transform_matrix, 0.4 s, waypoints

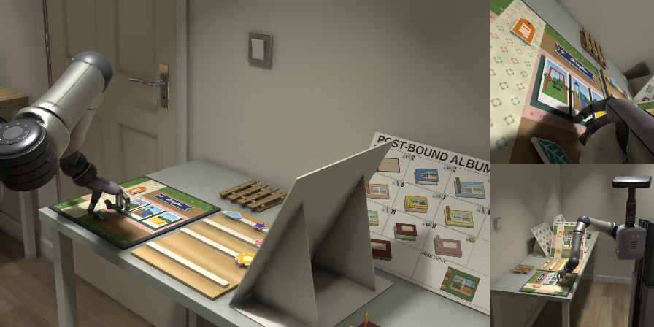R 492 -38 815, -1 -5 -100, 61 -79 4, 45, tips 11 0 99, 13 77 99, 6 36 62, -8 34 56. Base. Camera -723 -888 1509, 87 35 -35, 38 -92 3
matrix: 0.796 0.606 -0.006 0.492 0.605 -0.795 -0.050 -0.038 -0.035 0.036 -0.999 0.815; gripper: 0.045; thumb: 0.011 0.000 0.099; index: 0.013 0.077 0.099; middle: 0.006 0.036 0.062; ring: -0.008 0.034 0.056
base: 0.000 0.000 0.000

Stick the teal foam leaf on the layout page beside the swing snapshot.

matrix: 0.795 0.606 -0.007 0.492 0.605 -0.795 -0.052 -0.038 -0.037 0.037 -0.999 0.816; gripper: 0.048; thumb: 0.011 -0.002 0.103; index: 0.012 0.079 0.102
